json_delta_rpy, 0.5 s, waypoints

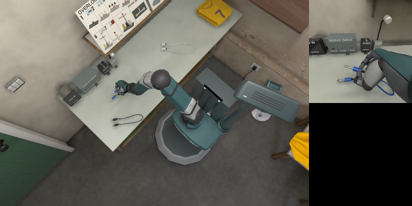R 259 -507 78, 57 -20 -79, -39 -92 -4, 2, tips 18 33 107, 18 57 108, 6 44 65. Base. Camera 444 110 1583, -20 -23 -95, -72 69 -2

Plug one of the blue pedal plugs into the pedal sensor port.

{"arm": {"position": {"x": -24.7, "y": -47.8, "z": 36.1}, "rotation": {"roll": 21.4, "pitch": -11.7, "yaw": -29.2}, "grip": 0.00, "thumb": {"thumb_x": 0.0, "thumb_y": 5.0, "thumb_z": -3.0}, "index": {"index_x": 1.0, "index_y": -7.0, "index_z": -4.1}, "middle": {"middle_x": 0.0, "middle_y": 1.0, "middle_z": -1.0}}}
